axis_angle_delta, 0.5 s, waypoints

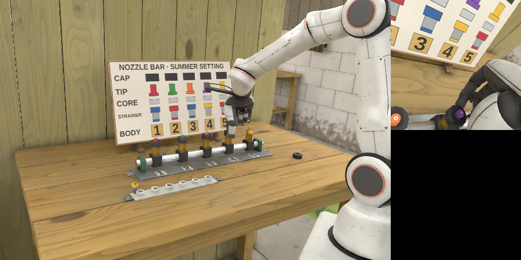R 568 -297 87, 1 -3 -100, 46 -89 3, 17, tips 24 39 155, 24 92 157, 9 64 89, -14 61 79, -31 60 72. Base. Camera 77 825 467, 48 -83 -29, -86 -51 5

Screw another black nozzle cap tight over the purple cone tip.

position: 0.1 -0.2 0.0; rotation: -0.01 0.02 1.00 16.4; gripper: 2.3; thumb: 0.0 -0.4 0.0; index: -0.1 0.5 0.0; middle: 0.0 0.0 0.1; ring: 0.0 0.0 0.0; little: 0.1 0.0 0.0
base: 0.0 0.0 0.0
